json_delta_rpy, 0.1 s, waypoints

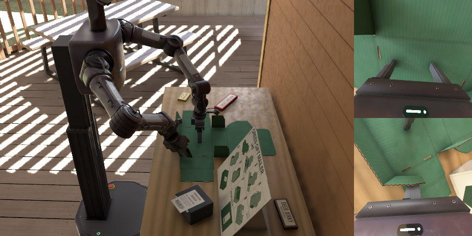R 425 -171 850, 41 18 -89, 87 -38 32, 0. L 498 28 815, 1 0 -100, 0 -100 0, 90. Base. Camera 468 -1478 1950, -5 83 -56, 100 4 -2

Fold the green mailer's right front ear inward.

{"right": {"position": {"x": 12.1, "y": 30.8, "z": 4.3}, "rotation": {"roll": 4.2, "pitch": 2.5, "yaw": -10.1}}, "left": {"position": {"x": -3.5, "y": 1.0, "z": -11.4}, "rotation": {"roll": -0.3, "pitch": 0.1, "yaw": -0.6}, "grip": 0.82}, "base": {"forward": -0.1, "left": 0.0, "turn_left": 0.0}}
